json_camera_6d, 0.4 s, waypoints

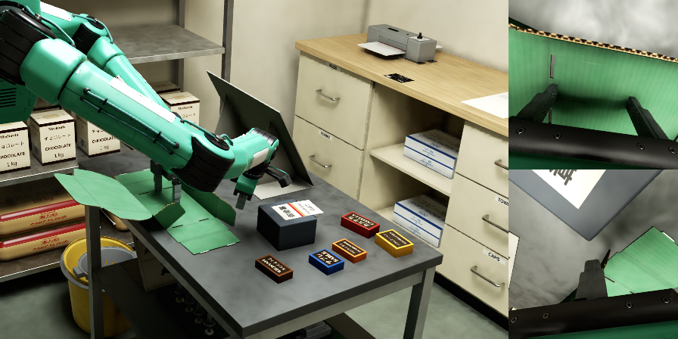R -36 91 1843, -24 72 65, -25 60 -76, 0. L -247 72 1977, -6 91 42, 55 38 -74, 100. Base. Camera 1763, 6 -91 -42
{"right": {"position": [-0.036, 0.091, 1.843], "rotation": [0.937, 0.349, -0.034, -0.252, 0.604, -0.756], "gripper": 0.000}, "left": {"position": [-0.247, 0.072, 1.977], "rotation": [0.835, -0.189, 0.518, 0.548, 0.381, -0.745], "gripper": 0.100}, "base": [0.000, 0.000, 0.000]}

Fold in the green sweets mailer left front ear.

{"right": {"position": [-0.078, 0.117, 1.839], "rotation": [0.965, 0.251, 0.071, -0.114, 0.650, -0.751], "gripper": 0.000}, "left": {"position": [-0.251, 0.085, 1.984], "rotation": [0.833, -0.186, 0.522, 0.551, 0.380, -0.743], "gripper": 0.100}, "base": [0.000, 0.000, 0.000]}
